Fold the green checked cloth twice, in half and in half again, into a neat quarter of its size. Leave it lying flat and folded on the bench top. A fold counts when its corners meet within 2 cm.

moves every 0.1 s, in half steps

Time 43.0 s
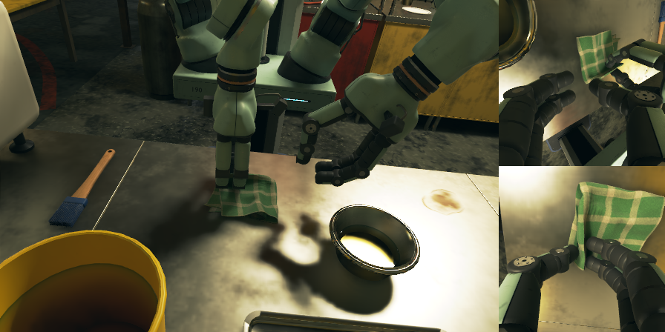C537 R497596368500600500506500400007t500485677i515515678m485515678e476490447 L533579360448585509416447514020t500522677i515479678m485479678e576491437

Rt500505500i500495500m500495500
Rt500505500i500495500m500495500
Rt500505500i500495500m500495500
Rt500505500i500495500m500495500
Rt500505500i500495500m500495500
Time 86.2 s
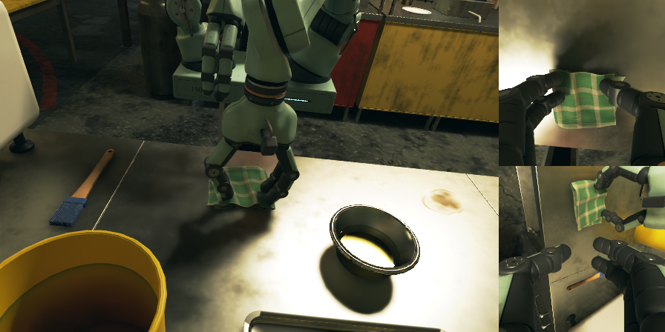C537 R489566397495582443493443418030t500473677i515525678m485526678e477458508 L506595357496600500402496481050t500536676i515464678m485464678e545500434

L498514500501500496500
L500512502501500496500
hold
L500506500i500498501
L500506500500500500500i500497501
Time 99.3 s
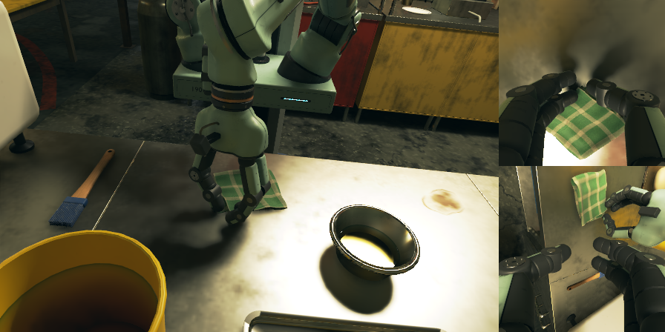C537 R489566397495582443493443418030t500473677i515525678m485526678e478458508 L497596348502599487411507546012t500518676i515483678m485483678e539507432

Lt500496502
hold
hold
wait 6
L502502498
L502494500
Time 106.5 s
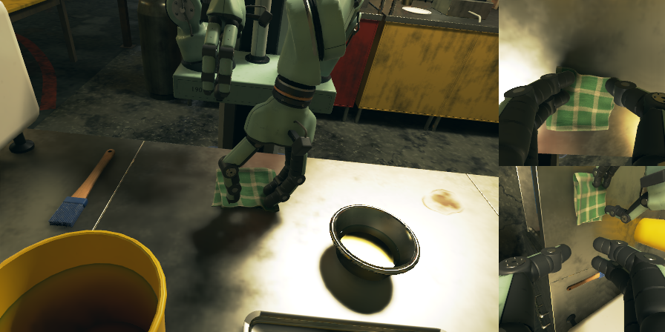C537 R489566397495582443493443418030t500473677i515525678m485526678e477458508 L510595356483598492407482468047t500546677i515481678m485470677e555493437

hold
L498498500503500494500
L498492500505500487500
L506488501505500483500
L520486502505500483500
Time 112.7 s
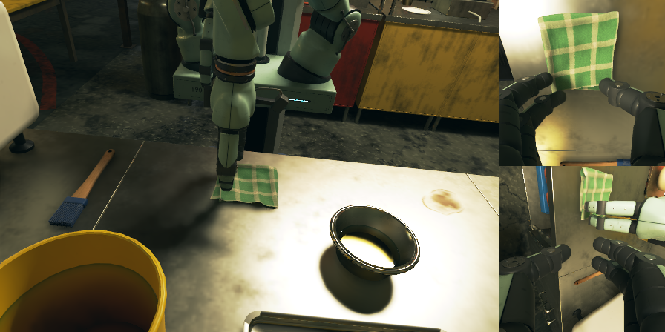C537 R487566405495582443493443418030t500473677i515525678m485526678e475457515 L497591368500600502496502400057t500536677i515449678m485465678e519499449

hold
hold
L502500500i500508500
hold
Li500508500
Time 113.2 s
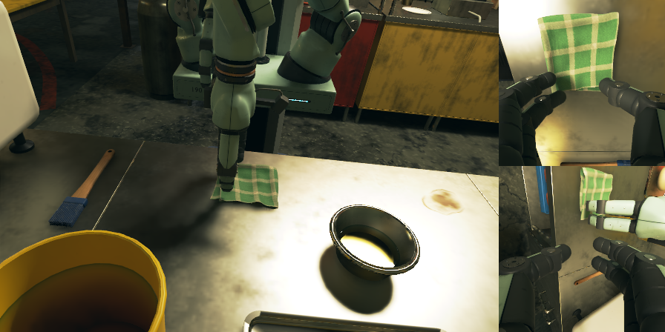C537 R487566405495582443493443418030t500473677i515525678m485526678e475457515 L497591368500600503496503400054t500536677i515454678m485465678e519499449

Li500507500
Li500507500
Li500507500
Li500505500
hold
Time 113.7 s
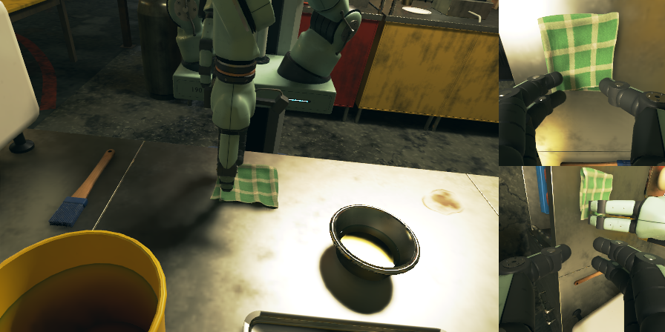C537 R487566405495582443493443418030t500473677i515525678m485526678e475457515 L497591368500600503496503400049t500536677i515465678m485465678e519499449

hold
Li500506501
hold
Li500506500
Li500505500
hold
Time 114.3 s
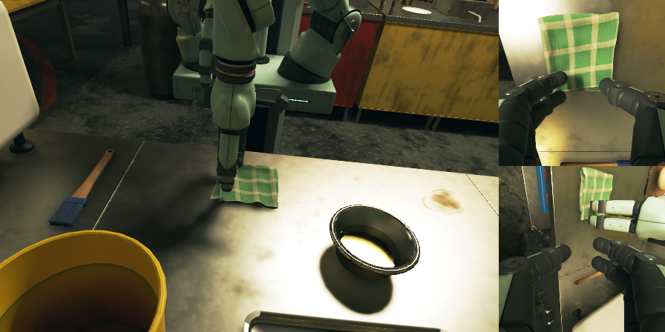C537 R487566405495582443493443418030t500473677i515525678m485526678e475457515 L497591368500600503496503400046t500536677i515470679m485465678e519499449

Li500502500
hold
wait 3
Le511496494
Le518492491
Le520492491
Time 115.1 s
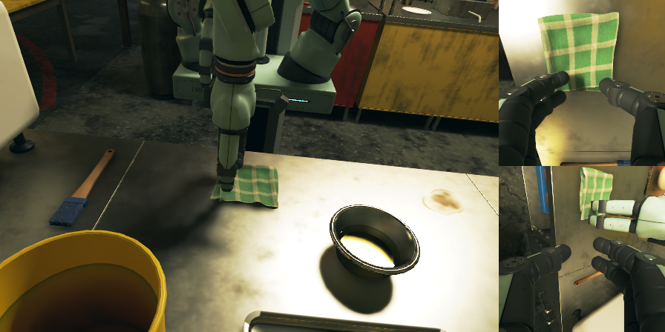C537 R487566405495582443493443418030t500473677i515525678m485526678e475457515 L497591367500600503496503400045t500536677i515473679m485465678e520498448

L491502502502500500500
L473510505504500501500
L466516506504500499500
L479516504
L494512501502500500500
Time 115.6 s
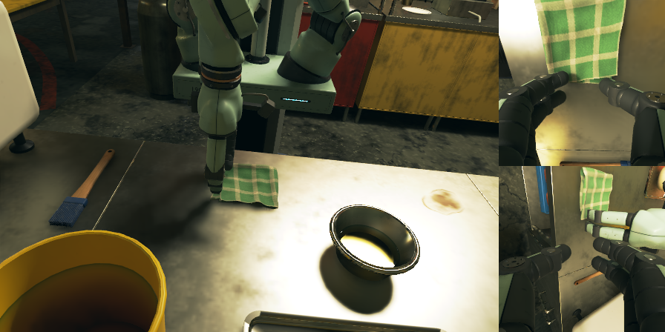C537 R487566405495582443493443418030t500473677i515525678m485526678e475457515 L492594369501600505496505400045t500536677i515473679m485465678e519501446

hold
hold
hold
hold
L502504502504500499500
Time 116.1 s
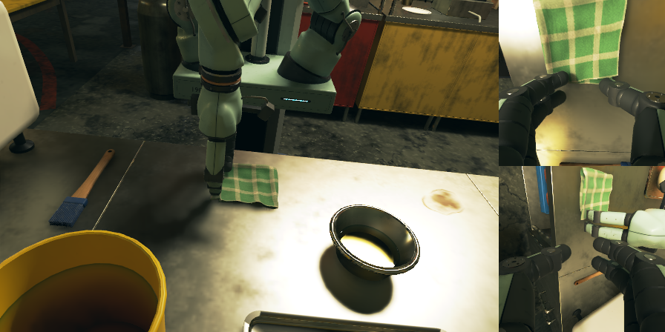C537 R487566405495582443493443418030t500473677i515525678m485526678e475457515 L492595369500600506496506400045t500536677i515473679m485465678e519502446

L501508504508500499500
L499512504
L500512500
L500508502502500500500
L500508502
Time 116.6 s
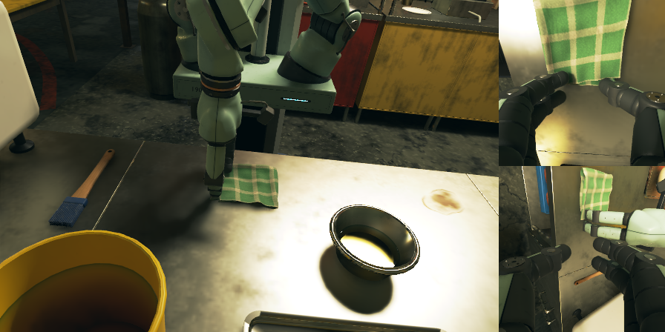C537 R487566405495582443493443418030t500473677i515525678m485526678e475457515 L492596369500600509496509400044t500536676i515473679m485465678e519504444

hold
hold
L500510502498500500500
L499510504494500501500
hold
hold
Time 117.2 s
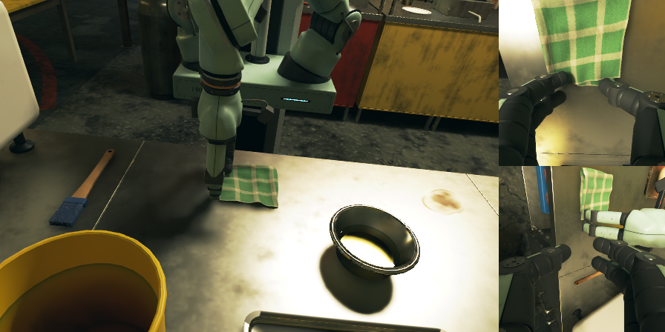C537 R487566405495582443493443418030t500473677i515525678m485526678e475457515 L492596369500600505496505400044t500536676i515473678m485465678e519502446

hold
Li500494500
hold
Li500494500
Li500493500
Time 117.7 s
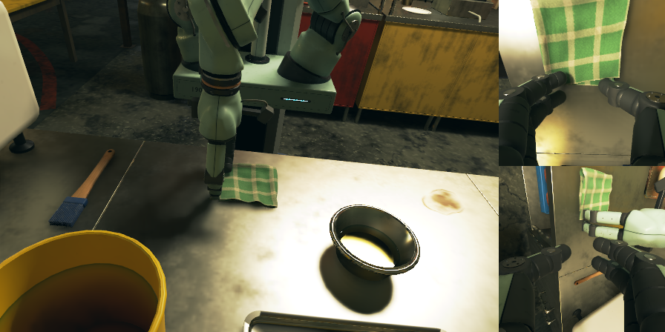C537 R487566405495582443493443418030t500473677i515525678m485526678e475457515 L492596369500600505496505400046t500535676i515469678m485465678e519502446

Li500493500
Li500493500
Li500494500
hold
hold
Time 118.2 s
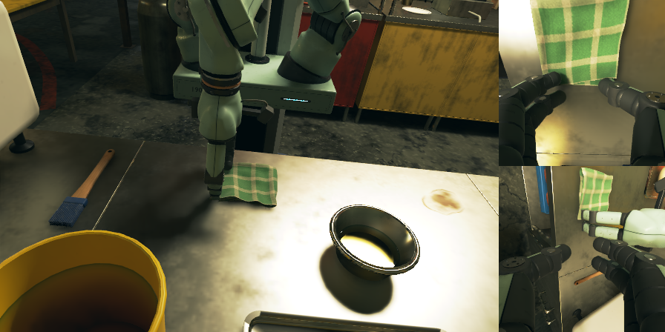C537 R487566405495582443493443418030t500473677i515525678m485526678e475457515 L492596369500600505496505400050t500535676i515461678m485465678e519502446

hold
L500508502500500500500
hold
hold
hold
Li500492501
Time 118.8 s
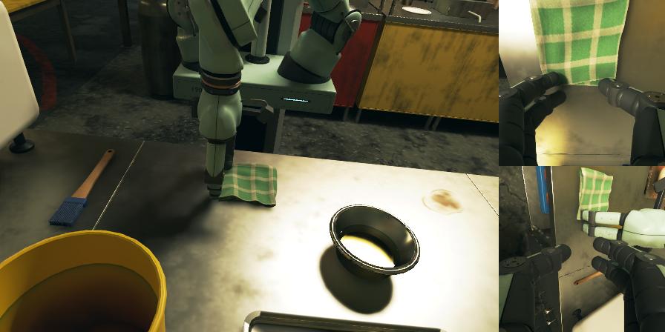C537 R487566405495582443493443418030t500473677i515525678m485526678e475457515 L492597369500600504496504400050t500535676i515460678m485465678e519501447

hold
Li500492500
hold
hold
hold
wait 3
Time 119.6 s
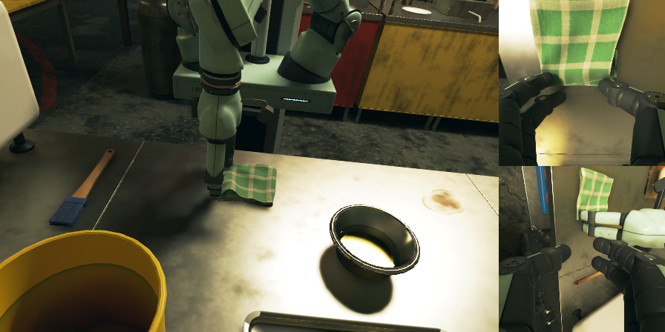C537 R487566405495582443493443418030t500473677i515525678m485526678e475457515 L492597369500600504496504400055t500535676i515451678m485465678e519501447

R490500498500492500500 L504508501
R477500494500484500500 L506506501500500500500
R457500488500474500500 L504502503492500499500e486486522
R450500487500466500500 L503496505486500499500e475478538
R449500489500468500500 L499490504490500500500
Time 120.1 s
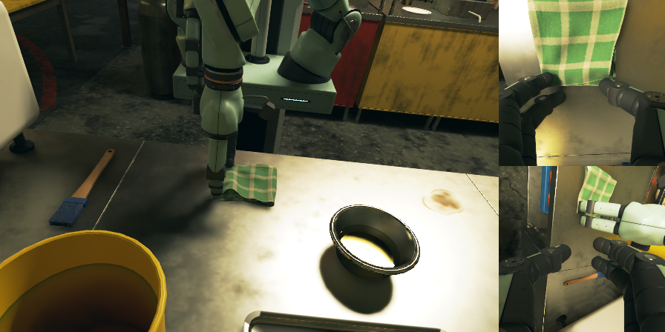C537 R478566403507582443510443419030t500473677i515525678m485526678e458455511 L492596370500600497496497400055t500536677i515452678m485465678e516498451

R457500490500472500500 L498484502494500501500e487492518
R464500487500474500500e413510486 L498482500e490496512
R465500490500478500500e433510490 L496480499500502500500e493500505
R469500492500480500500e447508492 L494478497504504499500e496506497
R473500493500480500500e456508494 L499478496504506499500e497508495
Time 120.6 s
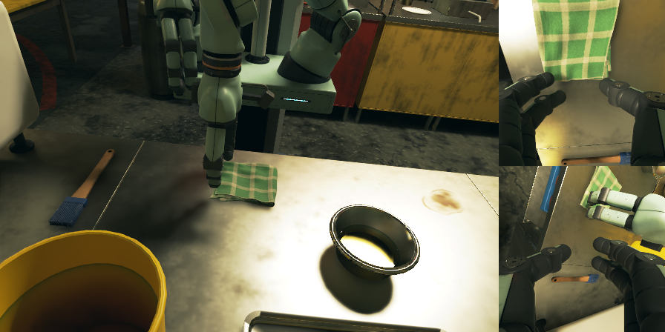C537 R470566400518582446527443422030t500473677i515525678m485526678e436458508 L491591369500600497494497400056t500536677i515452678m485465678e514497454

R473498493500482500500e466508496 L497476495504508499500e497508493
R473500493500482500500e472508497 L493468493506512499500e505510487
R475500493500482500500 L494458487506514499500e513514476
R483500495500486500500 L498468487506512499500e512514480
L499486496
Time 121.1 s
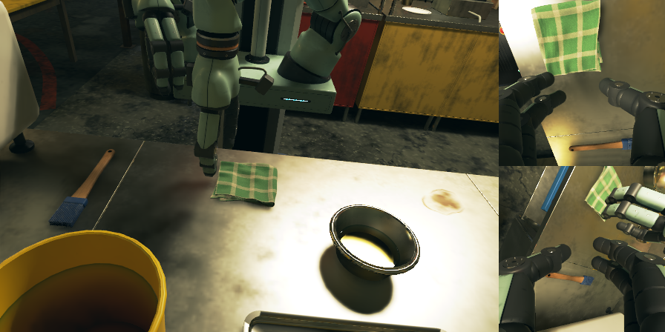C537 R464566398526582449538443427030t500473677i515525678m485526678e430460507 L490583367501600502484502401056t500536677i515451678m485465678e516500450

L500498500
hold
Lt500504500i500510500m500496500
L502496500500504502500t500508500i500506500m500493500
L506488501500512502500t500510500i500501500m500490500
L514476503500522500500t500511500i500493500m500489500
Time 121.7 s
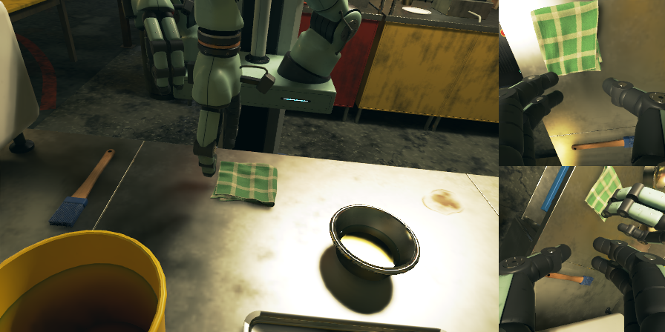C537 R464566398526582449538443427030t500473677i515525678m485526678e430460506 L491582367500600502480502402062t500543677i515457678m485459678e517499450

L522468504500530500500t500511500i500490500m500488500
L531464506498536500500t500512500i500489500m500488500
L539464509498538500500t500512500i500488500m500488500
L544466514500538500500t500512500i500488500m500488500
L552466518500536500500t500510500i500490500m500490500
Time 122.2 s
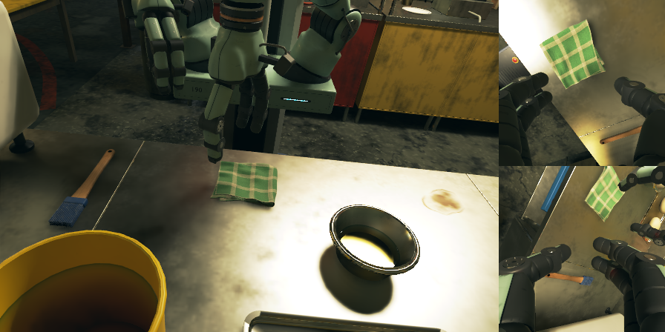C537 R464566399526582449538443427030t500473677i515525678m485526678e430460506 L499573369500600501451501413097t500561677i515441678m485441679e524490453

L559468521500536500500
L565470524500536500500
L573472526500536500500
L578474529500536500500i500499500
L570478527500530500500
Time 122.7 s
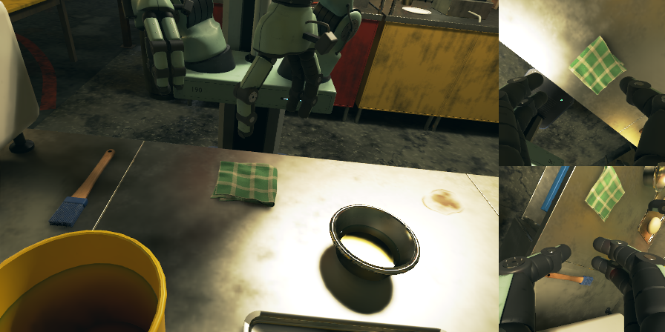C537 R464566398526582449538443427030t500473677i515525678m485526678e429460506 L517565375500600500425500434109t500567677i515435678m485435679e538477460

L553484522500522500500
L530492514500514498500
hold
hold
hold
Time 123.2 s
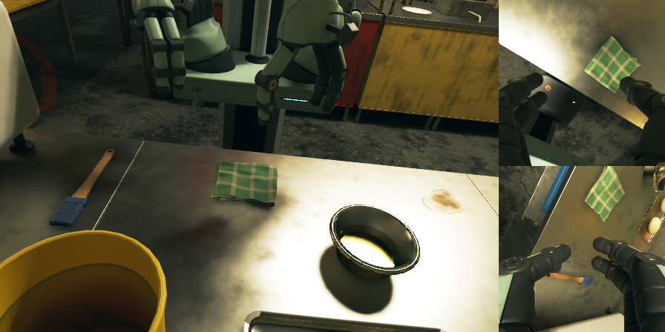C537 R464566399526582449538443427030t500473677i515525678m485526678e430460506 L524563379500600500418500443109t500567677i515435678m485435679e543473463

R497496506i500501500 L513496508t500501500i500499500m500499500
R494492513t500496500i500505500m500504500 L527492519t500504500i500496500m500495500
R488486522t500492500i500508500m500508500 L544486535t500505500i500495500m500494500
R485484528t500490500i500511500m500510500 L557484543
R484482532t500489500i500511500m500511500 L564482549
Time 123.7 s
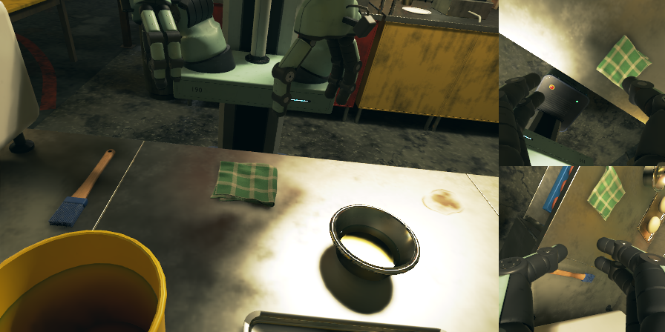C537 R461563402526582449538443427044t500466677i515532678m485532678e424461512 L533561385500600500418500443118t500571677i515431678m485430679e550468469

R484482532t500489500i500512500m500512500 L566480549
R484482532t500488500i500512500m500512500 L566480549
R484482530t500488500i500512500m500512500 L564482549
R487486524t500488500i500512500m500512500 L550486538
R493490517t500491500i500509500m500510500 L534490525
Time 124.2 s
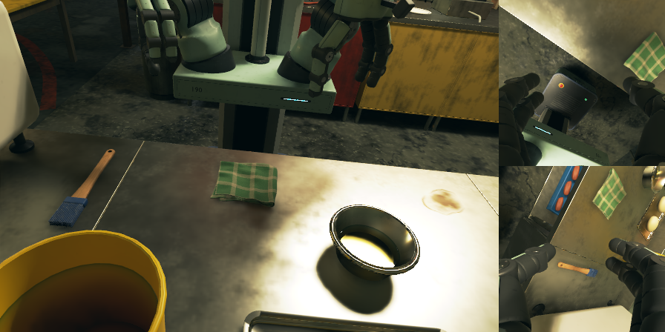C537 R458559410526582449538443427079t500449677i515550678m485549678e414464522 L549556397500600499418499443119t500572677i515430678m485430679e564461481

R495496507m500506500 L518496512
hold
hold
Ri500501500
hold
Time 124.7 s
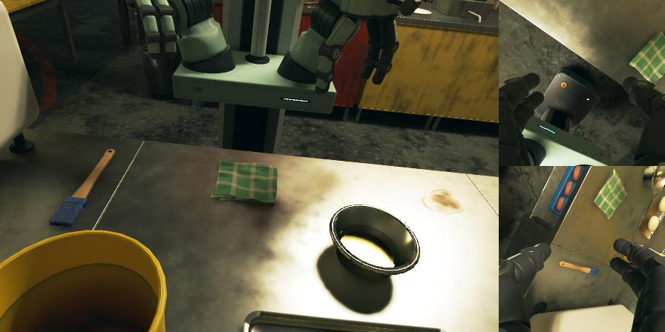C537 R457558411526582449538443427089t500444677i515555678m485555678e413465524 L551556399500600500418500443119t500572677i515430678m485430679e566460483

hold
hold
hold
hold
hold
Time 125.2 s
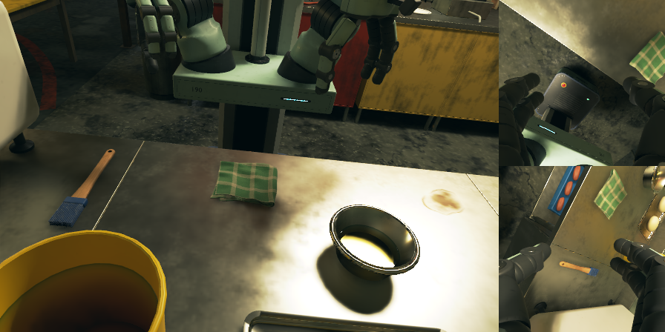C537 R457558411526582449538443427089t500444677i515555678m485555678e413465524 L551556399500600500418500443119t500572677i515430678m485430679e566460483

hold
hold
hold
hold
hold
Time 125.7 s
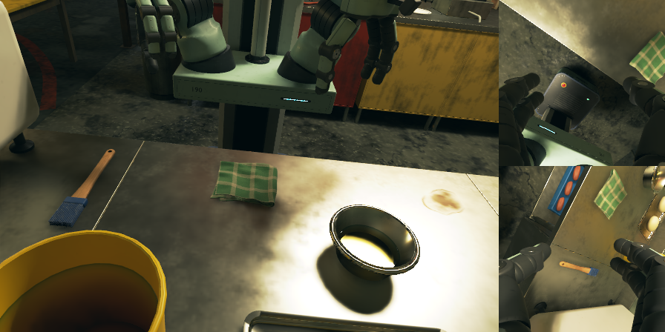C537 R457558411526582449538443427089t500444677i515555678m485555678e413465524 L551556399500600500418500443119t500572677i515430678m485430679e566460483

done
